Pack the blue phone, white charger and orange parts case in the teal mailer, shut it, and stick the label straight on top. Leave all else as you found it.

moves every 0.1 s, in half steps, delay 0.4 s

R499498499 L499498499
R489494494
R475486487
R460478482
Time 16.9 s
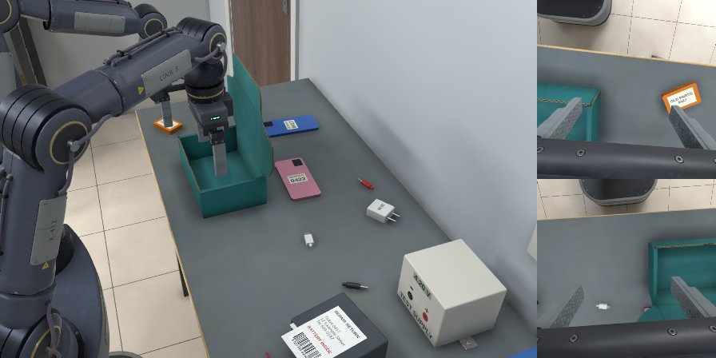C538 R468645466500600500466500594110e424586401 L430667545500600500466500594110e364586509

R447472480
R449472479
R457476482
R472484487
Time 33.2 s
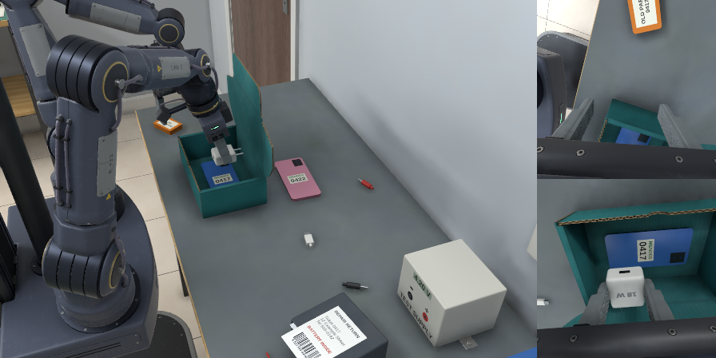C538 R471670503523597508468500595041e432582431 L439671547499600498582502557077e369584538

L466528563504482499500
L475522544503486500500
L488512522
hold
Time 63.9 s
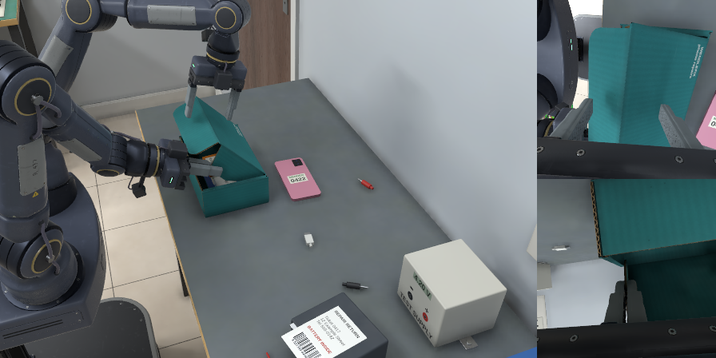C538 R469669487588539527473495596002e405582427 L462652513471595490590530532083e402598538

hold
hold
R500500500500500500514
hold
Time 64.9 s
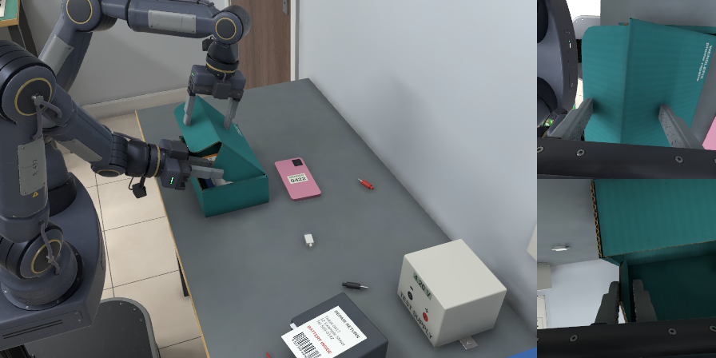C538 R470669487588539527473495596016e405582427 L461657513471595490590531530083e402598538

R467482484 L497502500501500499497e499498493
R466478469499502501500 L497502500502500496500e493494493
R479476449 L499506499503500492491
R501476429497504503500 L499510499505500485500
R521478413496506504500 L496510498505500479494
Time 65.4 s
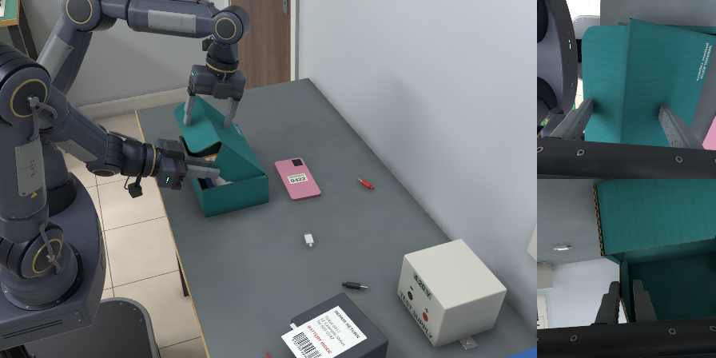C538 R467668486588539527473495596016e404582426 L461657513471595490590531530083e402597538

R536478403496506504500 L496512498508500476500
R540482402497506506516 L496514498508500476497
R542482400497506506500 L497514500508500476500
R537480407497504503537 L497512500507500478496
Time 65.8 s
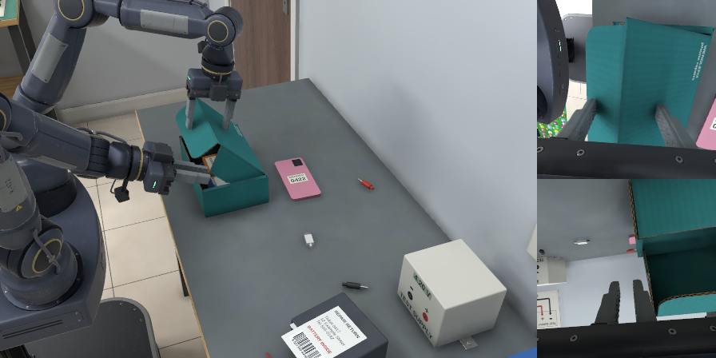C538 R465663473588541524475496597016e395583409 L461658513480598493592522531069e399595538

R530478414500500497500 L497512500507500478500
R521476425505494493540 L494514500507500478497
R509478441506492492532 L496514501507500478500
R502482458505492493500 L494514500508500479497
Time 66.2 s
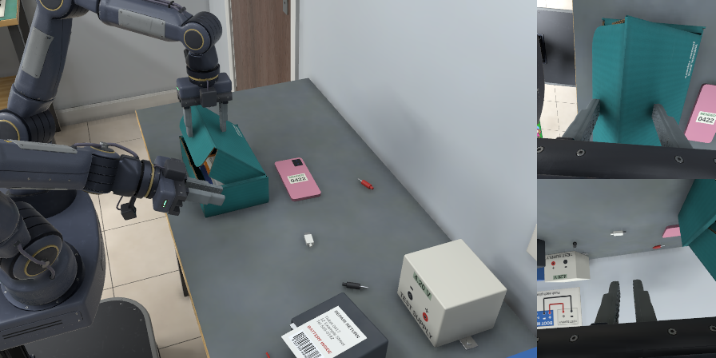C538 R474659451587545520479498598016e381589392 L461661513497600499595503532062e390590539

L496514501508500479500
R499496499501500499500 L494514500505500482500
L496514501505500482500
L496514501507500483500
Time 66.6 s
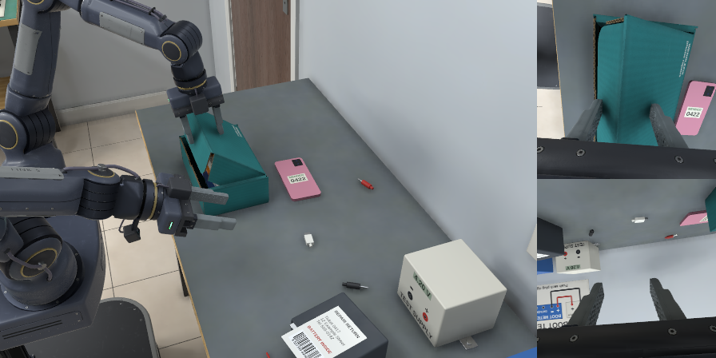C538 R478654436588540525474496597061e368595384 L460664513514599504594485532057e383586539

L496514501505500485500
L496514501505500488503
L494514500505500488500
L494514500503500489500
